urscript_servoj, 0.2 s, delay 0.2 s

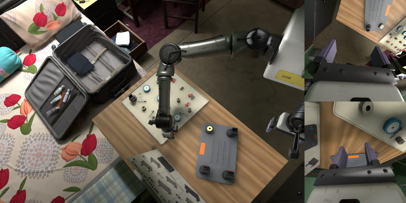R joints 77 68 -106 90 94 -61 -90, 467 -462 121, -4 13 -99, -94 -33 0, 49. L joints 106 16 -83 114 109 -94 100, 369 -18 465, 0 0 -100, 0 -100 0, 94. Torso joints 461. Base. Camera 753 -222 1299, -31 -33 -89, -48 87 -15
servoj([1.3373, 1.1864, -1.8570, 1.5631, 1.6326, -1.0622, -1.5690]) # right
rq_move(123) # right
servoj([1.8538, 0.2772, -1.4482, 1.9856, 1.9016, -1.6388, 1.7369]) # left
rq_move(0) # left
set_torso([0.461])
set_base([0.000, 0.000, 0.0000])

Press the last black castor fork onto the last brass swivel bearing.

servoj([1.2877, 1.3150, -1.8213, 1.4921, 1.7456, -0.9829, -1.2824]) # right
servoj([1.8553, 0.2768, -1.4472, 1.9841, 1.9033, -1.6404, 1.7361]) # left
set_base([0.000, 0.000, 0.0003])
